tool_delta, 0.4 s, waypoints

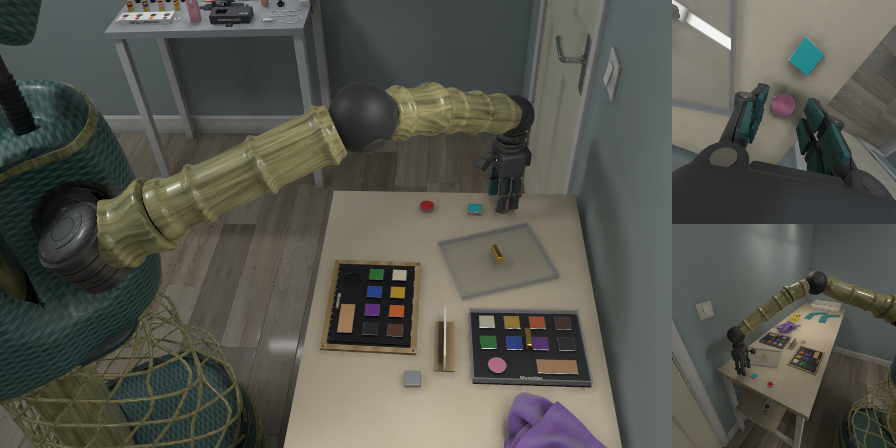R 299 1092 1188, -1 100 -1, -13 1 99, 49. Base. Camera 1136, -6 69 72, 100 9 0

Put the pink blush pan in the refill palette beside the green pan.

R498500501499499500500 B500500500
